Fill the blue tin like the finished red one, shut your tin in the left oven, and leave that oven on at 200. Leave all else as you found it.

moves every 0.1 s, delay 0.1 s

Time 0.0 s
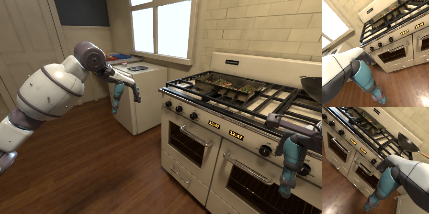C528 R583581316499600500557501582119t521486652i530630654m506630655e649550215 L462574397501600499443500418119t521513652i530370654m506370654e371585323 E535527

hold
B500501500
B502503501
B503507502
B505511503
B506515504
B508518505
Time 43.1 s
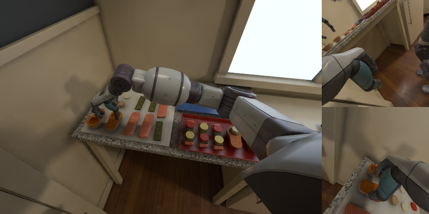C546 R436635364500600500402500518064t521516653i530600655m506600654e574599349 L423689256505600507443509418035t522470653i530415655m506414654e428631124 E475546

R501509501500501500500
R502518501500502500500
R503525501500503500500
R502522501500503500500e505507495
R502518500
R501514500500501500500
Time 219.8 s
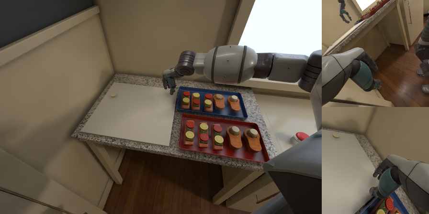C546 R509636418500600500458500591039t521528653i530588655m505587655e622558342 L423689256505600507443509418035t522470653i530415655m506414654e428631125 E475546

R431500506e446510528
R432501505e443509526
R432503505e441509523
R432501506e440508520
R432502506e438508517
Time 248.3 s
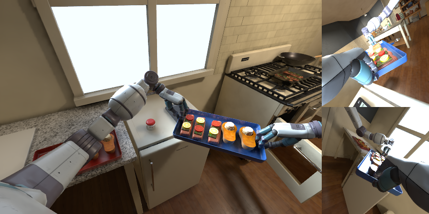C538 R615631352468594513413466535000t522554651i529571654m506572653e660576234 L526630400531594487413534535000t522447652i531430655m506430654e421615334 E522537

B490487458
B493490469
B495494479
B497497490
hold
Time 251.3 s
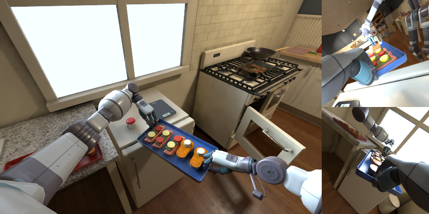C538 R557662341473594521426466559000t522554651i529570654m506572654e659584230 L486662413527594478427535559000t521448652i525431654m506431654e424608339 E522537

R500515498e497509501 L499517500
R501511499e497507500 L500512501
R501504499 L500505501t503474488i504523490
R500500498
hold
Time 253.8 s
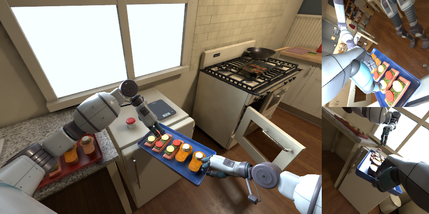C538 R557669341473594521426466559000t522554651i529570654m506572654e657588231 L493639380531591527440496580059t521481653i530401655m506401654e390615318 E522537

L512526434517504490500t500512500i500489500m500489500
L513535439514503489500t500511500i500490500m500489500
L514541444512503488500t500511500i500490500m500490500
L514545449511501487500t500511500i500490500m500490500
L513550453510499487500t500511500i500492500m500489500
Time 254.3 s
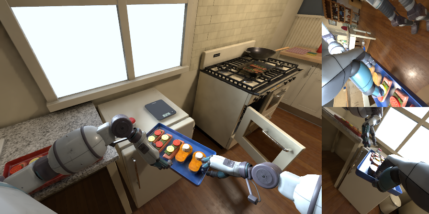C538 R557669341473594521426466559000t522554651i529570654m506572654e657588231 L501653350546574549442484580095t521499653i530383655m506384654e372622291 E522537

R500497499 L513555458510496486500t501510499i500490499m500489500e493524429
L513561467513492484500t501509498i500492499m500491500e501528421
L514565477516488483500e511531417
L512562494519484485500e520530427
L510551509520483487500e525526446
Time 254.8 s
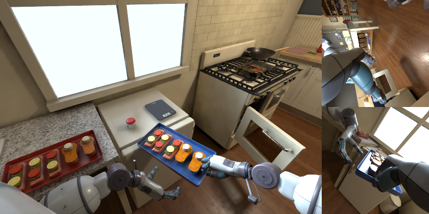C538 R557669341473594521426466559000t522554651i529570654m506572654e657588231 L508681335554548569428484568119t522513652i530372654m506370655e371634255 E522537

L506537517518484490500e522519468
L504527519515486493500e516513488
L506520520514488494500e503502520
L505519523514487495500e494491553
L502519529515486496500e499492558
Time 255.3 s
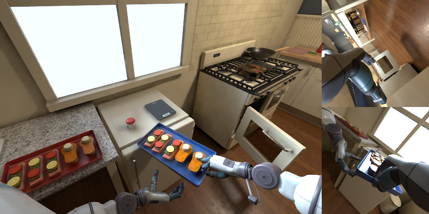C537 R557669340474594521426466559000t522554651i529570654m506572654e657588231 L511694345539518590412480542119t522514652i530372654m506370655e379642244 E522537

L501517534517485496500e515504540
L504513538519484496500e533520518
L505507542522482496500
L504501544524481496500
L504495544524480497500
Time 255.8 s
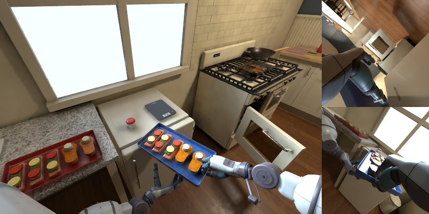C537 R557669341474594521426466559000t522554652i529570654m506572654e657588231 L511699363512485598403478509119t522514652i530372654m506370655e388646261 E522537

L503489542524480497500
L503484538525481498500e557520513
L502480533524483499500
L501478528521484499500
L500480518514489499500
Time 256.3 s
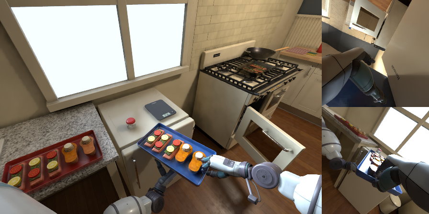C538 R557669341474594521426466559000t522554652i529570654m506572654e657588231 L510690382483446582405487471119t522514652i530372654m506370655e414657266 E522537

L501483509508494499500
L500489503503497500500
L500495501
hold
hold
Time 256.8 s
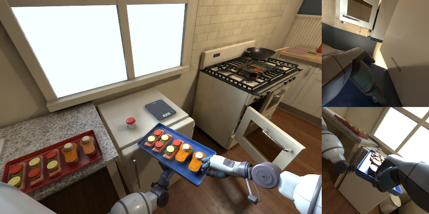C538 R557669341474594521426466559000t522554652i529570654m506572654e657588231 L510684385475438574408491462119t522514652i530372654m506370655e423659268 E522537

hold
hold
hold
Rt504524489m500492496 L500499499
hold
hold
L500500499
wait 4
L500499500
L500496500
L500493500
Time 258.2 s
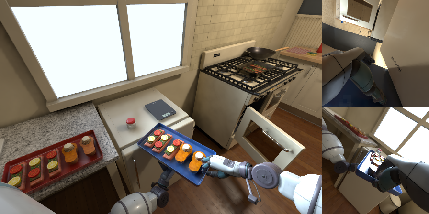C538 R557669341474594521426466559000t522553652i529570654m506572654e657588231 L510684385475438574408491462119t522514652i530372654m506370655e423659268 E522537

L500491499
R500496499 L500490499501500500500
R500492499 L500487500t498500500e494498502
R501487499 L500483501t496500500
R502482497 L501477499t494500499
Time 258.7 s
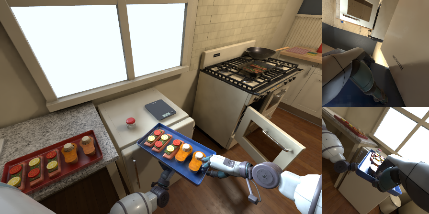C538 R557668340473594521426466559000t522554651i529570654m506572654e657587231 L510681384475438574408491462119t526513652i530372654m508369654e422659267 E522537

R504479495 L503474497t493501499m497501500
R505474494 L505470495t493501499m496501500
R506470494 L505467495t492500499e492499494
R506468494 L505466494t492500499m496501501e493499494
R506468494 L506466495t492499499e495500494
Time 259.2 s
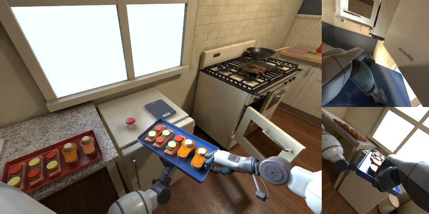C538 R559657339473594521426466559000t522553652i529570654m506572654e660582228 L512669383475438574408491462119t524514651i530372654m508369654e418659264 E522537

R505468494 L507466494t493498499m496501500e500502488
R506469494 L507467494t492497499m496501500e508506479
R505472494 L506469494t494495501e514508474
R504476495 L505474495t497493502m496501501e515508475
R502486497 L503484496t493493501e510505484
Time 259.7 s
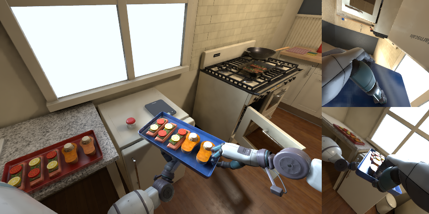C538 R562643337474594521426466558000t522553652i529570654m506572654e663574222 L515655381475438574408491462119t523514650i530372654m506369654e420661256 E522537

R501493499 Lt495495500
L500497500t492497500m497504501
R499499500 Lt491497500m497505501
Lt491496500
Lt491495500m497505500
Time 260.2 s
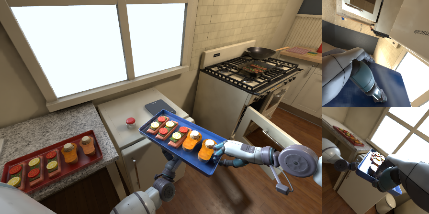C538 R563638336473594521426466559000t522553652i529570654m506571653e664573221 L516650380475438574408491462119t523511652i530372654m506368655e422662252 E522537

Lt493496500
Lt494496500m497505500
Lt495497500m497505501
Lt496497500
Lt496498500
Lt496498500
Lt496498500
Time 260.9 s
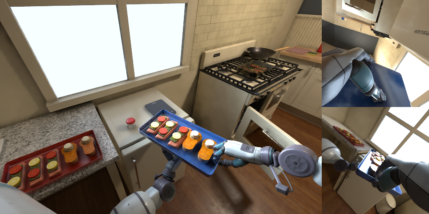C538 R563638336473594521426466559000t522553652i529570654m506571653e664573221 L516650380475438574408491462118t522509652i530372654m506369654e423662252 E522537

Lt496498500m497505501
Lt496498500
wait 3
B501500499
B505499495
B511498488
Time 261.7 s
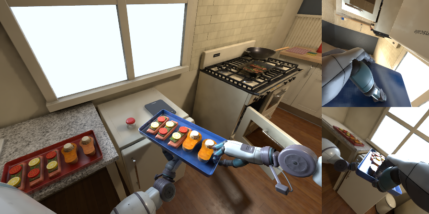C538 R563638336473594521426466558000t522553652i529570654m506572653e664573222 L516650380475438574408491461118t523509652i530372654m506369655e423662252 E522537

B518497479
B525496471
B532495463
B538494456
Rt503524489 B544492449
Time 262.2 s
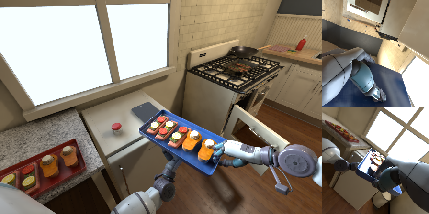C537 R563638336474594521426466558000t522553652i529570654m506572653e664573222 L516650380475438574408491461117t523509652i530372654m506370655e423662252 E522537

B550491443
Lm497504500 B555489437
B560488431
B564487426
B567486422
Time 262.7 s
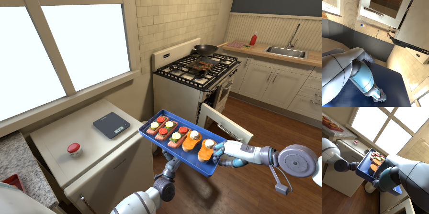C538 R563638336474594521426466559000t521553652i529570654m506572653e662573223 L516650380475438574408491461117t523509652i530372654m506370654e421662247 E522537

B570485418
B573485415
B576484412
Lm497504501 B577484411
B578483410
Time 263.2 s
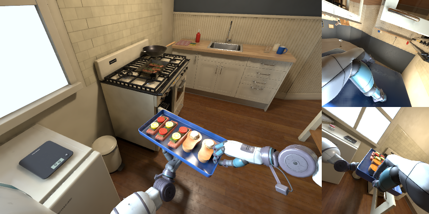C538 R563638336474594521426466559000t521553652i529570654m506572653e662573223 L516650380475438574408491461117t523509652i530372654m506370654e420662246 E522537

B578483410
B578483410
B576483411
B574484413
B572484416
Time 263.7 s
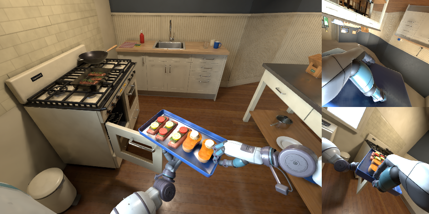C538 R563638336473594521426466559000t521553652i529570654m506572653e662573223 L516651379475438574408491461117t523509652i530372654m506370654e420662246 E522537

B570486419
B567486423
B563488428
B558489433
B553490438
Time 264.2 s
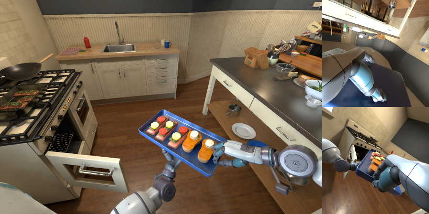C538 R563638336473594521426466559000t521553652i529570654m506572653e662573222 L516651379475438574408491461117t523508652i530372654m506370654e421662247 E522537

B548491444
B542492452
B536494459
B529495466
B523497473
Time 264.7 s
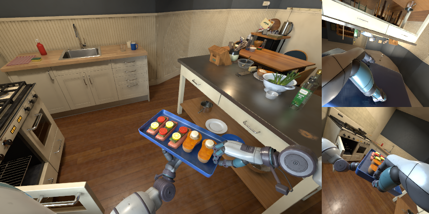C538 R563638336473594521426466559000t521553652i529570654m506571653e662573222 L516651379475438574408491461117t523508652i530372654m506370654e421662249 E522537

B516498481
B509499490
Lm498504501 B504499497
B505499504
B511499508
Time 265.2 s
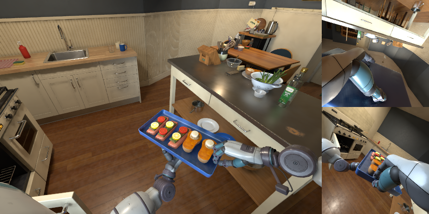C538 R563638336473594521426466559000t521553652i529570654m506571653e663573221 L516651379475438574408491461117t523508652i530372654m506370654e423662252 E522537

B518499513
Lm497504501 B525498517
B532498523
B538497527
B544497531
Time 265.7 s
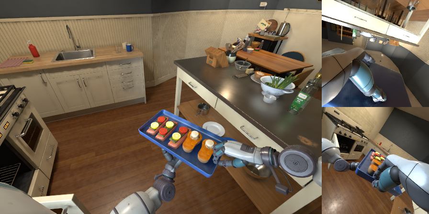C537 R563638336473594521426466558000t521553652i529570654m506572653e663573218 L516650380475438574408491462117t523508652i530372654m506370655e422662251 E522537

B549497534
B554497539
B558496542
B563496546
B567497548
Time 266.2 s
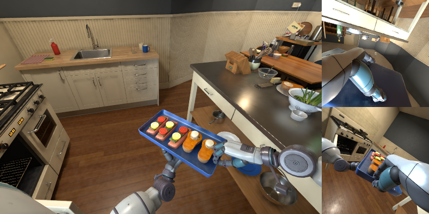C537 R563638336473594521426466558000t521553652i529570654m506572653e664573222 L516650380475438574408491462117t523508652i530372654m506370655e423662253 E522537

B571497551
B573497552
Lm497504500 B576496554
B578496556
B579496557
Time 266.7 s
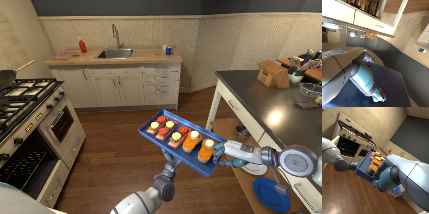C538 R563638336473594521426466559000t521553652i529570654m506571653e662573215 L516650380475438574408491462117t523508652i530372654m506370654e421662250 E522537

B580497557
B580497557
Lm497505501 B580497558
B579497557
B577496556
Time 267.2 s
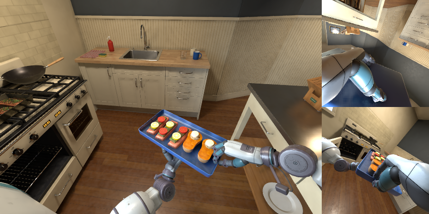C538 R563638336473594521426466559000t521553652i529570654m506572653e662573215 L516650380475438574408491461117t523508652i530372654m506370654e421662250 E522537

B575496554
B572496552
B570497549
B566497547
B562497545
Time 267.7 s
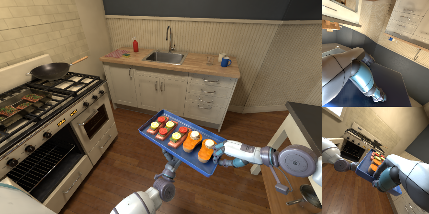C538 R563638336473594521426466559000t521553652i529570654m506572653e662573216 L516650380475438574408491462117t523509652i530372654m506370654e421662250 E522537

B557497542
B552497537
B547497533
B541497529
B535497526
